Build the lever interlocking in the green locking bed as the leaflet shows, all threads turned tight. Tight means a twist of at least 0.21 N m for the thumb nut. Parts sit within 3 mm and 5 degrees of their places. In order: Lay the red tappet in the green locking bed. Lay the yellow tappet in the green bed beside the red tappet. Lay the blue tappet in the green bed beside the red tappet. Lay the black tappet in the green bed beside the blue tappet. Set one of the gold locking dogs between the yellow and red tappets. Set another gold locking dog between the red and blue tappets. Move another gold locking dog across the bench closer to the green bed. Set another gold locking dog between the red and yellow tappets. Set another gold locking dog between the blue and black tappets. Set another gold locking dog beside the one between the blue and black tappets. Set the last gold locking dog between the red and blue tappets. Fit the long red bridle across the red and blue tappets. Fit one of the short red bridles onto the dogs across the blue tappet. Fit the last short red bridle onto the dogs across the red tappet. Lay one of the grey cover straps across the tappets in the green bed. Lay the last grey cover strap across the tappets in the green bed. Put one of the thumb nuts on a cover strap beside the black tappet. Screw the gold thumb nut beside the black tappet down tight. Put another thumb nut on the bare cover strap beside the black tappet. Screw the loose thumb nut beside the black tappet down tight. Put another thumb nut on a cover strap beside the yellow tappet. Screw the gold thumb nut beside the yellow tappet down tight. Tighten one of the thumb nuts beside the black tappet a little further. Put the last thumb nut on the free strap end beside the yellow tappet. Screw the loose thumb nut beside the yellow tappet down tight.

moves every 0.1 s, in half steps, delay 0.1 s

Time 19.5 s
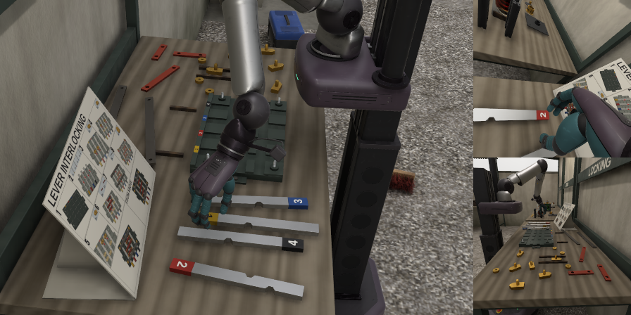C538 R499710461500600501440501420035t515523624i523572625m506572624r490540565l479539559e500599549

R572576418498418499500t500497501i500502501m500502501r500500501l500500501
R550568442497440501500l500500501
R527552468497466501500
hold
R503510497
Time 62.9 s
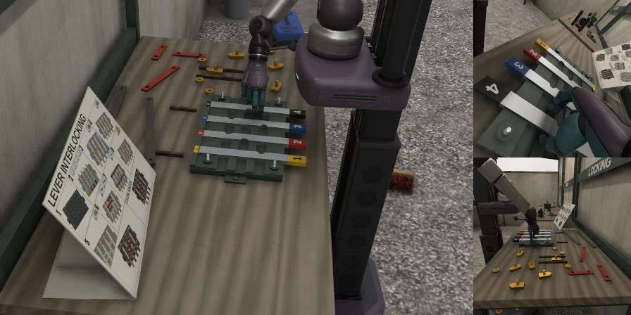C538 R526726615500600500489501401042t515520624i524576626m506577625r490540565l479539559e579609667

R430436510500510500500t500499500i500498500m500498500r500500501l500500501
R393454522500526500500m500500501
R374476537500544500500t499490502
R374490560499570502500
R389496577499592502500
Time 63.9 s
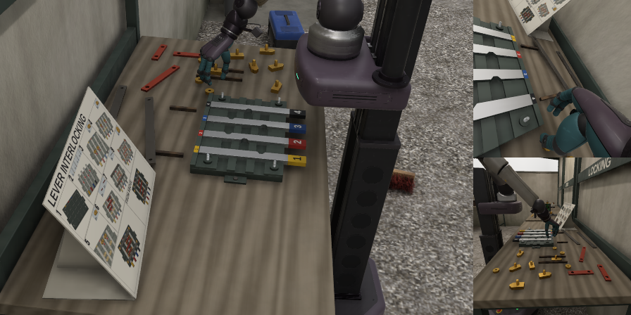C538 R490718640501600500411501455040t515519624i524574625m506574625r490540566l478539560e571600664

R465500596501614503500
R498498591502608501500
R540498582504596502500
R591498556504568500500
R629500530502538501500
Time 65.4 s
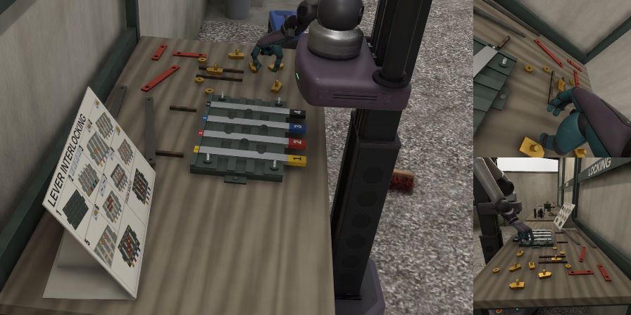C538 R536718660500600501406500535040t515519624i524574625m506574625r490540566l478539560e598587650

R550538496e469510521
R525538498e470520528
R510524498
R503510499500500500500
hold
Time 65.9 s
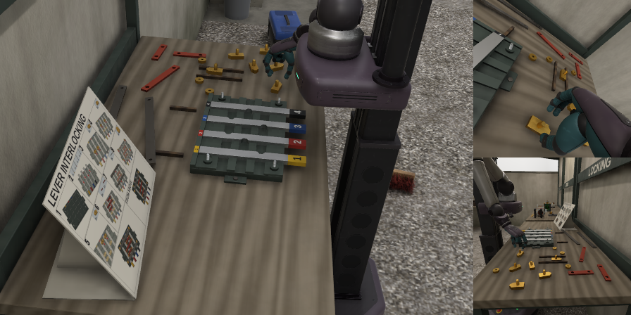C538 R544724659500600500407500536040t515519624i524574625m506574625r490540566l478539560e594588653

hold
hold
R498512499t500503500i500499500m500499500e482508511
R497528501500496500500t501509499i500496499m500496499r500500499l501500499e465520524
R497542501t500504500i500498500m500498500r501500500l501500500e451534535
R497548501t500499500r500500501e448540538
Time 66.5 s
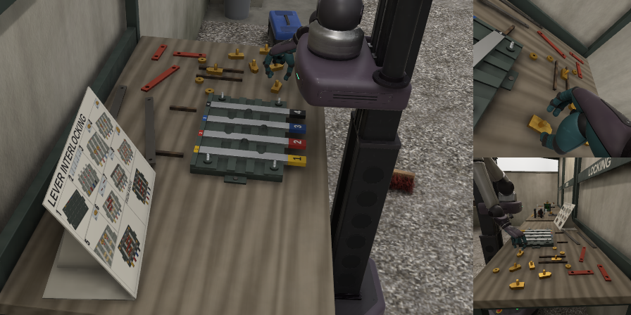C538 R544727659500600500406500535032t515525624i524572625m506572625r490540565l479539559e590591656

R498544499r500500501e451538535
R501538498e461534528
R501524498
hold
hold
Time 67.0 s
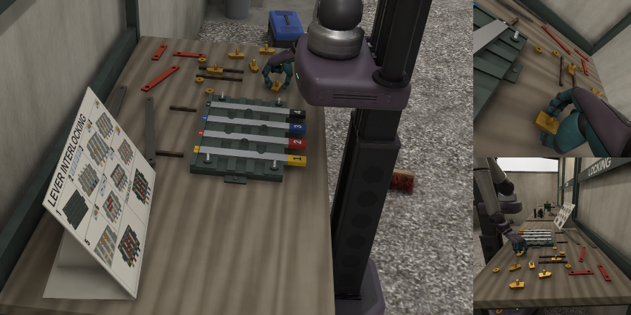C538 R544735660500600500406500534035t515522624i524572625m506572625r490540566l479539560e583597661

hold
hold
Rt500505500i500495500m500495500
hold
Ri500495500m500495500
Rt500504500i500495500m500495500
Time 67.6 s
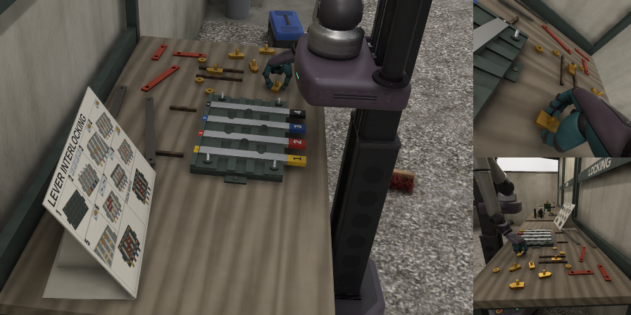C538 R544735660500600500406500534026t515526624i524567626m506567625r490540566l479539560e583597661

Ri500495500m500495500
Rt500499500i500499500m500499500
Rt501510497i499495498m500496497r500500499l500500499
Rt502521494i499491497m500491496r500500497l500500497
Rt503528490i498487496m500487495
Ri498487496r500500497l501500497
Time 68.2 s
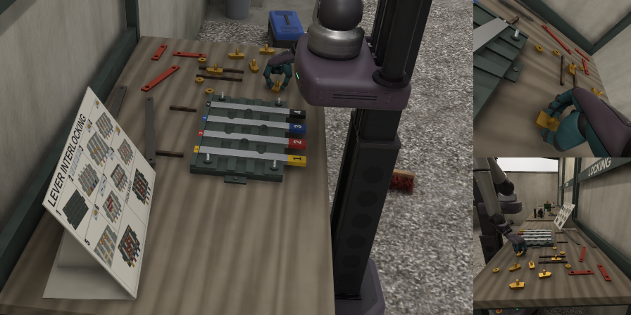C538 R544735660500600500406500534021t515529624i524564625m507564625r490540564l479539557e583597661

R499484497t502527490i498486496m499487495r500500497e486482492
R499458497500498500500r500500497l501501498e470454478
R496428485500486500500i498486495r500500497l500500498e473424457
R491406465500466500500
R489408438500438500500t503527490r500501497l500500498
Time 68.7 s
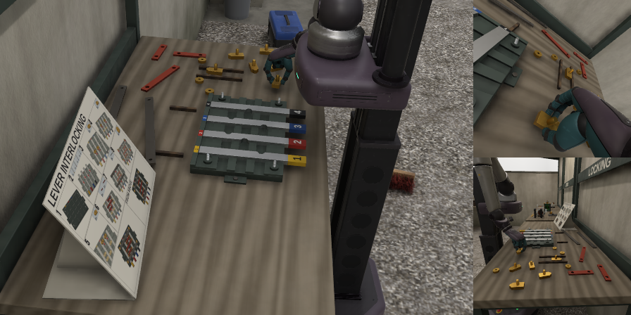C538 R543726658500600500404500527020t515529624i523564625m506564625r490540560l479539554e579587656

R486430410500410500500
R484460390498390499500
R481482382498382499500r499501498l500501499
R480494379498378499500
R479498376498378499500e398500489
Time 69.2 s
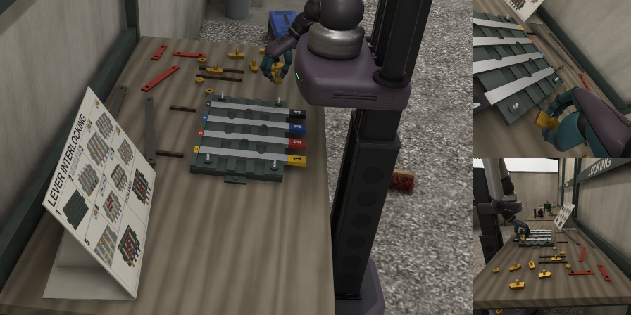C538 R539717637500600500410500457020t515529624i523564625m506564625r490542557l478540552e567578649

R481500377498376499500r500502499l500501499e387502482
R481500377498376499500e379502472
R480500379500376500500e368502458
R478500378500376500500e362502442
R480498379500378500500e360502422
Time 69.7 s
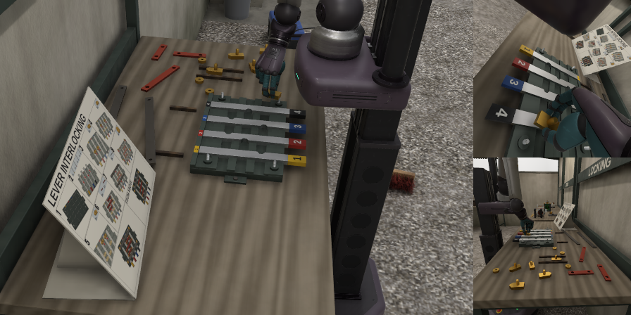C538 R535717612500600500476500403020t515529624i523564625m506564625r490543556l478541551e542578642

R480498379498378499500e358502401
R481498377498378499500e360504378
R481498377500378500500e371504354
R483498383500382500500e390504341
R485498388500388500500e411502326
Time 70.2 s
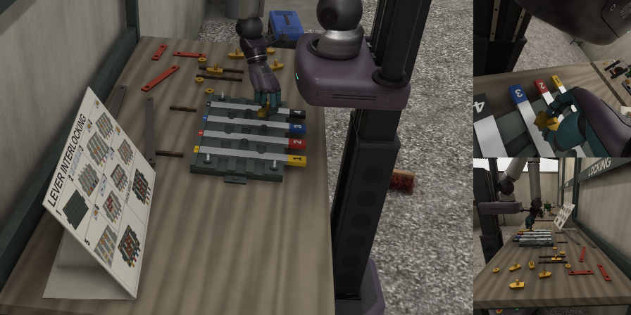C538 R531717588500600500560500420020t515529624i523564625m506564625r490543556l478541551e514578617

R486500395500396500500e433502308
R485506401503402499500e453508288
R486512404505406498500e476514274
R488528420511422496500e488530288
R493546442518446495500e491550316
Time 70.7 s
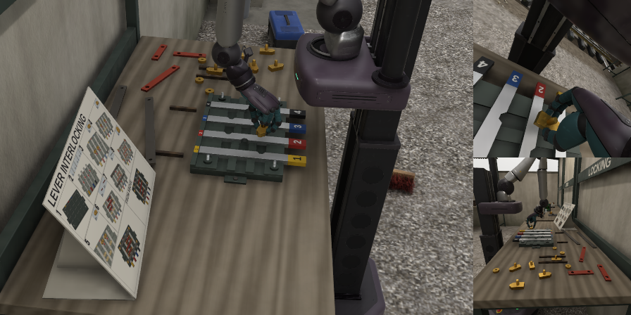C538 R527719568501600503597500477020t515529624i523564625m506564625r490543556l478541551e504580575

R497546468519470497500e493552370
R501532487
hold
hold
R502498501500500500500
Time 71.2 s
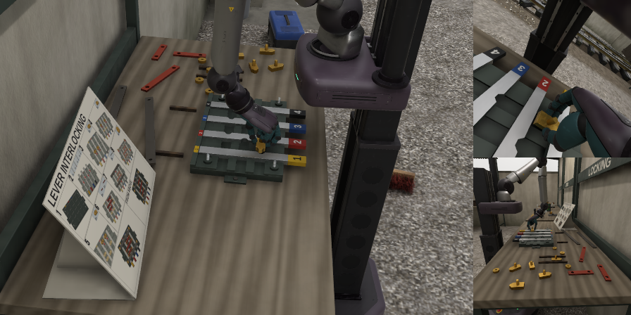C538 R527725564501599512600500490020t515529624i523564625m506564625r490543556l478541551e503587559

hold
hold
R505502504
R506506507499502497500e497510492
R506508505e498514486
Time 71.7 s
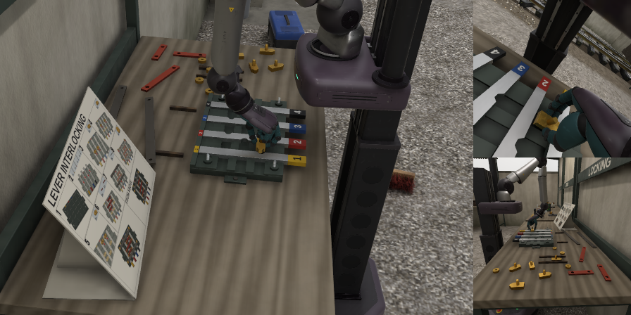C538 R527726564502599512599499490020t515529624i523564625m506564625r490543556l478541551e503587558

R502508501e499512482
R503508499493500501500e495508496
R501508503486500502500e492506514
R503510508481500503500e485508528
R503512508481500503500e483510532
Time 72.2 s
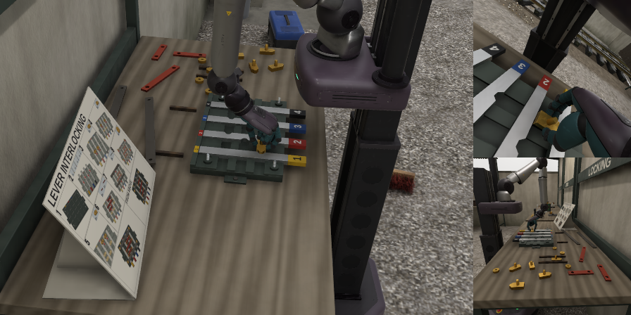C538 R527728564502600507599499489020t515529624i523564625m506564625r490543556l478541551e502589557

R502510505486500502500e485510524
hold
hold
hold
hold
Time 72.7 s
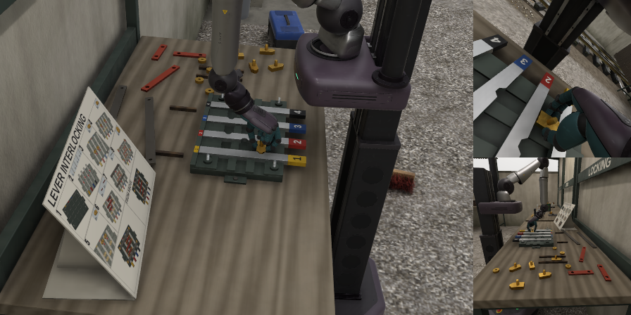C538 R527729564501600500599499489020t515529624i523564625m506564625r490543556l478541551e500590561

Rt503521493i499490497m499490496
Rt501507498i500497499m500496499
Rt500499500i500501500m500501500
R501500503t500497500i500503500m500503500
Rt500495500i500505500m500505500
Rt500493500i500507500m500507500r500498504l500500503
Rt500493500i500505500r500499503l500499503
